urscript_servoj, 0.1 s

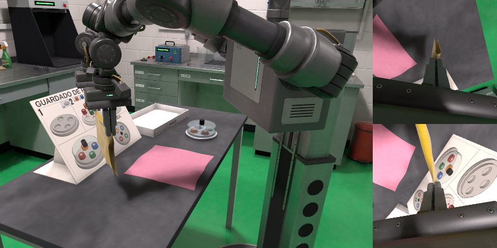R joints 117 14 -123 85 -66 28 57, 589 -164 232, 0 0 -100, 98 22 0, 2. L joints 114 5 -113 88 -70 25 -85, 541 60 232, 0 0 -100, 98 21 0, 2. Torso joints 740. Base. Camera 519 800 532, -23 -90 -36, -97 24 3
servoj([2.0360, 0.2371, -2.1531, 1.4769, -1.1478, 0.4886, 0.9919]) # right
rq_move(250) # right
servoj([1.9945, 0.0898, -1.9724, 1.5442, -1.2185, 0.4330, -1.4808]) # left
rq_move(250) # left
set_torso([0.740])
set_base([0.000, 0.000, 0.0000])

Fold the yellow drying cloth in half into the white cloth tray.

servoj([2.0394, 0.2423, -2.1503, 1.4882, -1.1481, 0.4843, 0.9965]) # right
rq_move(253) # right
servoj([1.9970, 0.0903, -1.9691, 1.5519, -1.2201, 0.4309, -1.4733]) # left
rq_move(255) # left
set_base([-0.003, 0.000, -0.0065])
